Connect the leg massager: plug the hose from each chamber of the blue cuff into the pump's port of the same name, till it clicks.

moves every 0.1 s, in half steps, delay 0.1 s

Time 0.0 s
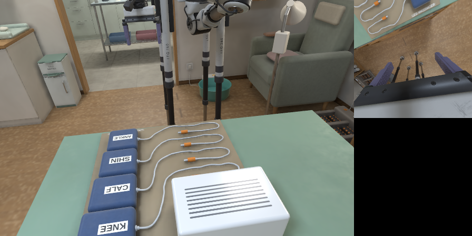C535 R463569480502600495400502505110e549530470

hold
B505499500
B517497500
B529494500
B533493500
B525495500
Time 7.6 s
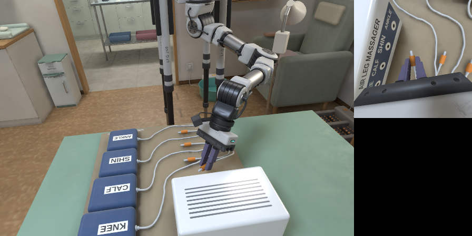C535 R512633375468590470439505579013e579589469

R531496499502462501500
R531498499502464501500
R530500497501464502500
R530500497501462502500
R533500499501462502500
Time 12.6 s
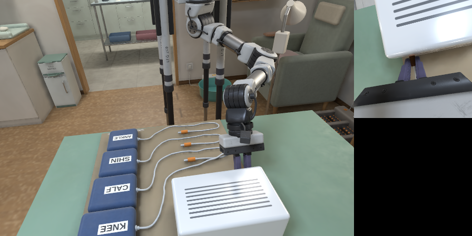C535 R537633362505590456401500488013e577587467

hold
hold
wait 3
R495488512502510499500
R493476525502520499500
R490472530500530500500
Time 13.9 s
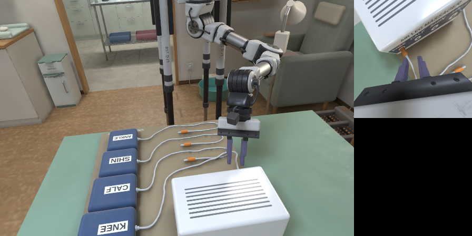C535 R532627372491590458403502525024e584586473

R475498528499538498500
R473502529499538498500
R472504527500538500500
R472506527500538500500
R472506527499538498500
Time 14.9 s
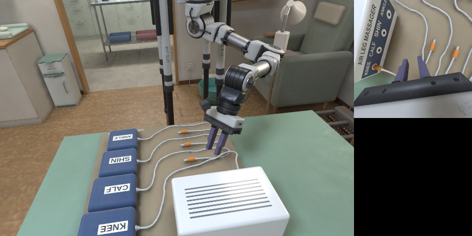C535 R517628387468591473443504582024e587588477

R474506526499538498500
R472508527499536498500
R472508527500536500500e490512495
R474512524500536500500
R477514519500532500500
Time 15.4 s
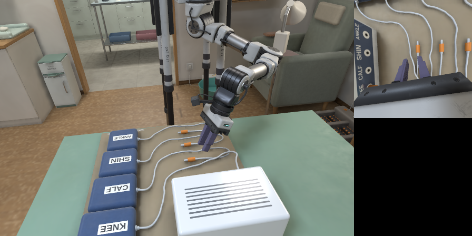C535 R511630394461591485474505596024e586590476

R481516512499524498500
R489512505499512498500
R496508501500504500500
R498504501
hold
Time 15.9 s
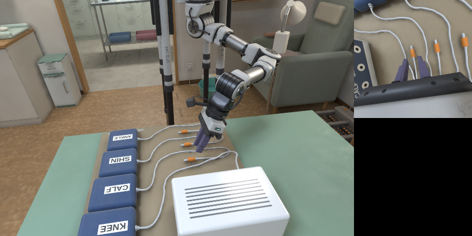C535 R507633396459591490488505599024e584591475

hold
hold
hold
R491518497
R482536495
R477544494499502502500
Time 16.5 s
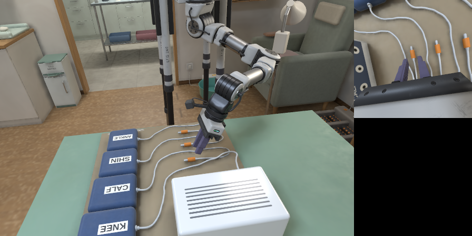C535 R506635396459591490488505599024e583592474

R482540495
R488530495
R491520498
R496512499
R498504499
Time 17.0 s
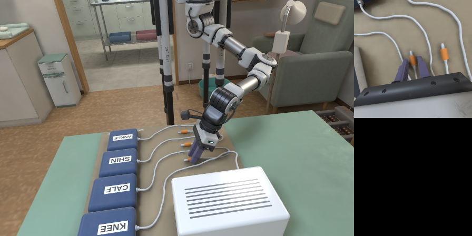C535 R502644395458590490489506599024e580596474

hold
R500498500500500500475
hold
hold
hold
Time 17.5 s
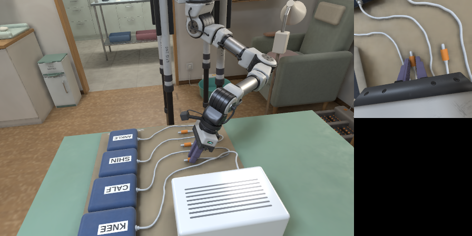C535 R502644395458590490489506599014e580596473

hold
hold
R503486497500490500500
R504474493500478500500
R505470490502470499500
R507474490502466499500
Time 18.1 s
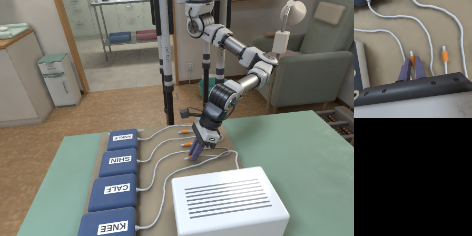C535 R502640394460590486479506598013e581595474

R511476488501464502500
R513478486501462502500
R514480485502462501500
R516482483502464499500e502496499
R520486482502464499500
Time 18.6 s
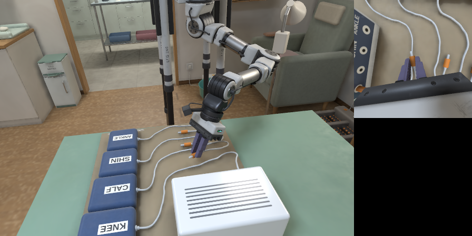C535 R506634390466590475447504585013e583592474

R519490480501464502500
R521492479501462502500
R521496479500462500500
R521498479500464500500
R523500479501464502500
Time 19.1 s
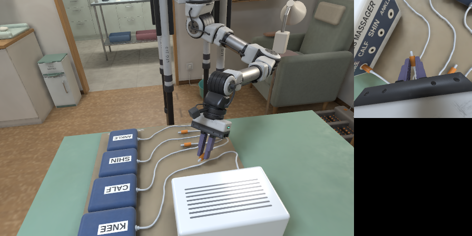C535 R511632385476590465422503562013e583591474

R523502479501464502500
R521502479500462500500
R521502479502462499500
R520502477502464501500
R518502478501464502500
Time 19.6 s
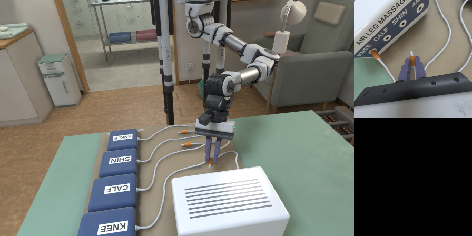C535 R517633379488591460405502532013e582591472

R518502476500462500500
R516502477500462500500
R512502476501464502500
R510502476499468502500
R508502479498474501500
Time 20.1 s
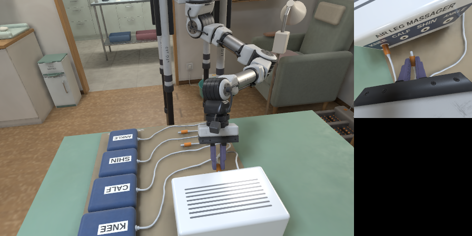C535 R521633372501591458400500498013e577590468

R506502486500486500500
R500500492
R501500496
hold
hold
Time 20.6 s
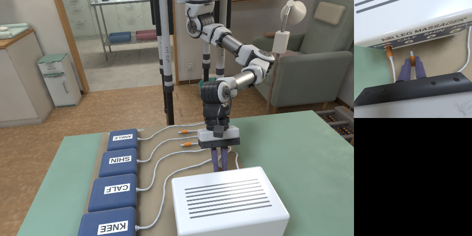C535 R522633369505591458401500489013e574589466

R500500500
hold
R500500500500498500500
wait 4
R500498487
R501498477
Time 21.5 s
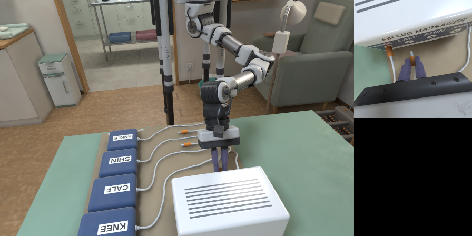C535 R522634369505591458401500489013e574590466

R503498474
R502500479
R503500480
R501500483
R501500483
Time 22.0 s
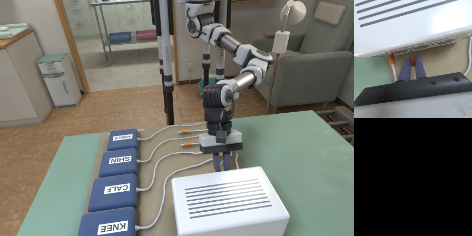C535 R523633364505591458401500489013e571588463

R501500481
R503500480
R503500480
hold
hold
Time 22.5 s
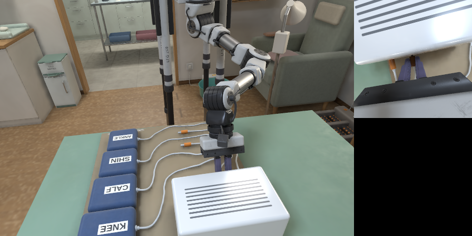C535 R523633360505591459401500489013e568587461

hold
R499500498
R499500504
hold
R499500504
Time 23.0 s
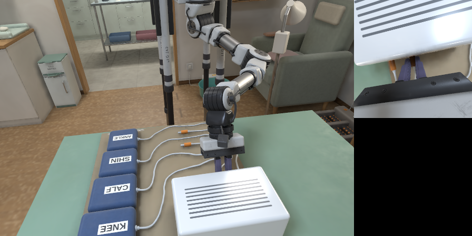C535 R523633360505590458401500489013e569587461

hold
hold
R500500500500500500500
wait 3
R501500502500500500511
hold
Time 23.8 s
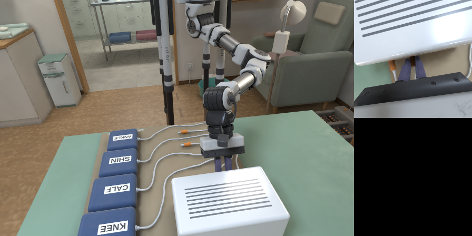C535 R523633360505590457401500489013e569587462

hold
hold
hold
hold
R496486514502510499500
R494472529502522499500
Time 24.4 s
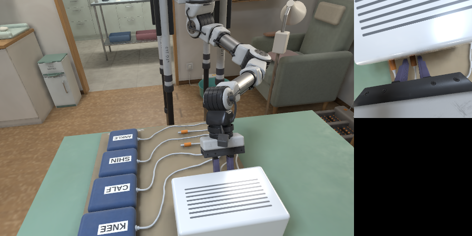C535 R523633361505590458401500489024e569587462

R492466536500530500500
R490472538499534498500
R487480541501536498500
R486488544502538499500
R486494544500538500500
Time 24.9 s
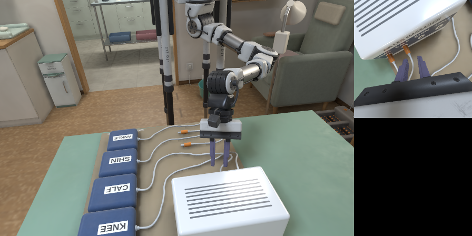C535 R520626371493591459402502519024e577586467

R486500546499538498500
R484502546501538498500
R484504546502538499500
R484506546500538500500
R484506546500538500500
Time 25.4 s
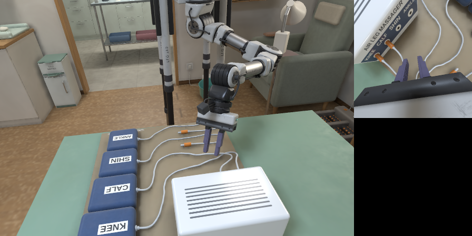C535 R516626383480591463415502552024e584588473

R484504546499538498500
R484504546499538498500
R487504548499538498500
R487504548502538499500
R485506548502538499500
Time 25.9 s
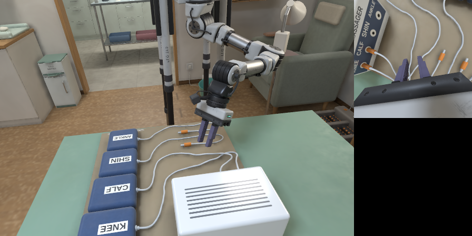C535 R512627396470591472438504579024e589590479

R484506546499538498500
R484506546499538498500
R485506548500536500500e506514513
R484510546500536500500
R484512544499536498500
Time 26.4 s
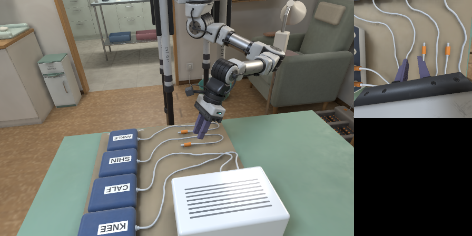C535 R508629409462591483469504595024e591592483

R487514533499530498500
R487516520500522500500
R492514509
R494508502
R498504501500500500500
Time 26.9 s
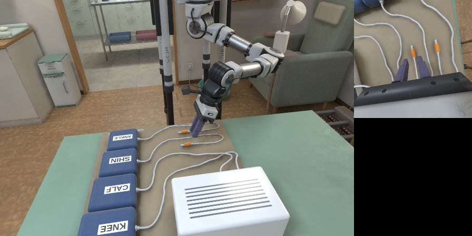C535 R505633415461591491489505599024e591594484

hold
hold
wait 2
R493518496
R484536494
R480544495500502500500
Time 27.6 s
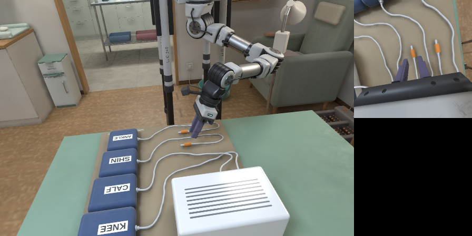C535 R504634415461591491489505599024e591595484

R480540497
R485532498
R491522498
R496510499
hold
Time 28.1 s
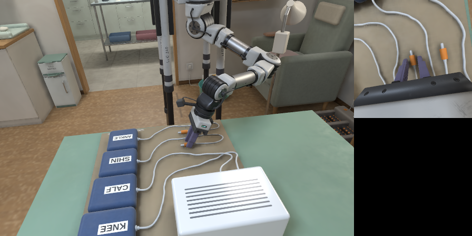C535 R500644414460591491490505599024e588599482

R500500500
R500500500501500502475
hold
R500500500500500500500
hold
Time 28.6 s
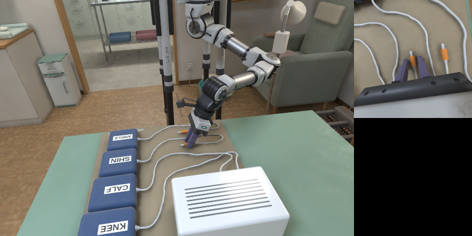C535 R500644414460591491489505599024e588599483

hold
hold
hold
hold
R502484493500490500500
R502468485500478500500
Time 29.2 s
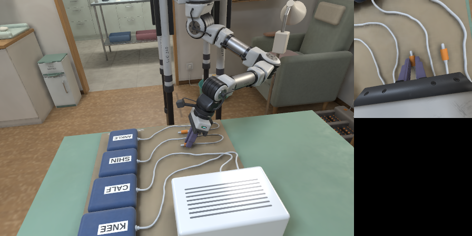C535 R500644414460591491490505599013e588599483

R503462480500470500500
R503466476501466502500e496492493
R504472472502464501500e493494490
R505476467502462501500
R506482463500462500500
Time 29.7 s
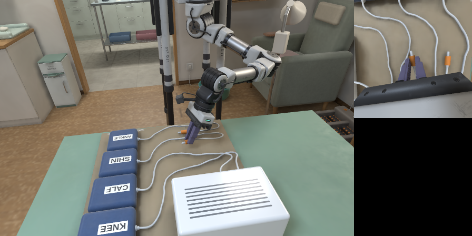C535 R500636409463591482463504593013e587596481

R507486460500462500500
R507492460500462500500
R507496458500462500500
R507498458501462502500
R507500460501462502500
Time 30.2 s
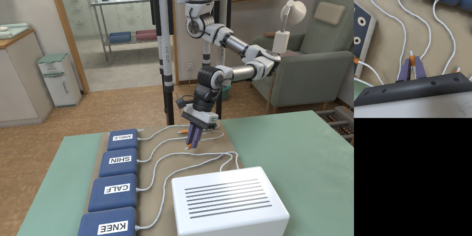C535 R502632398472591471433503574013e584594476

R507502460501462502500
R507500460500464500500
R507500458500462500500
R507502458501462502500
R507502460501462502500
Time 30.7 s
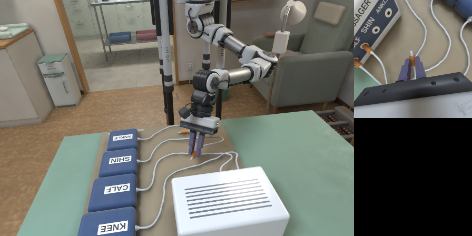C535 R504633387483591463412502547013e579592471

R510502462500462500500
R508502462500464500500
R507502460501464502500
R508502462501462502500
R508500462498462501500
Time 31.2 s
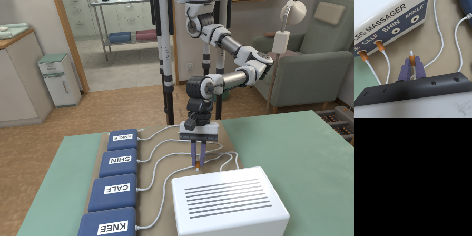C535 R506633376495591460401501514013e572591465

R507500467498468501500
R505502474500476500500
R503502482500488500500
R501502489
R501500496
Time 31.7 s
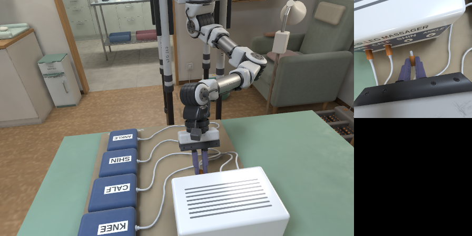C535 R508634368505591459401500489013e565589460

Re496506499
hold
hold
hold
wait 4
R502498487
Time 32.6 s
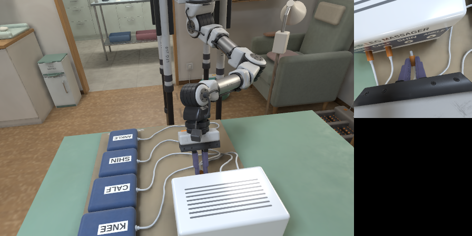C535 R508634368505591459401500489013e564590460

R503498476
R503498474
R503500480
R501500483
R501500483
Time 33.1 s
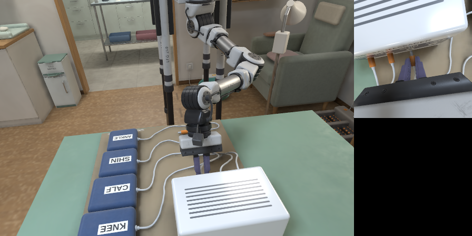C535 R509633363505591459401500489013e561589458

R503500482
R503500480
R503500480
R501500481
R501500483
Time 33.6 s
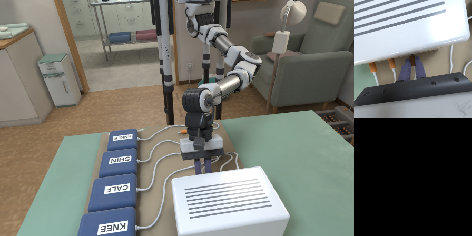C535 R509633360505592461401500489013e559587456

R501500489
hold
hold
R499500498
R499500502
R499500504
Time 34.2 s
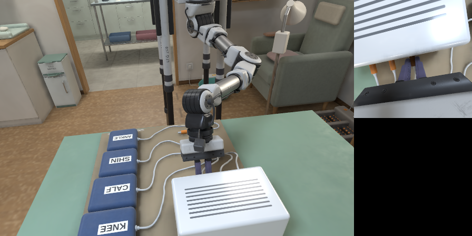C535 R509633359505591460401500489013e558587456

hold
hold
R500498500500500500500
hold
hold
hold
R501500502500500500512
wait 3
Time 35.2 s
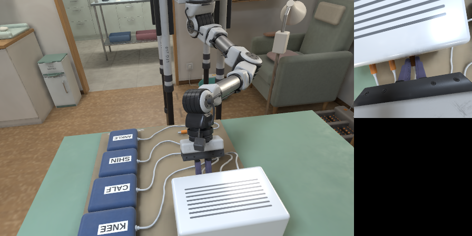C535 R509633359505591459401500489013e559588457

hold
R500500500
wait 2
R497482518502510499500
R494466535502520499500
R493462548500528500500
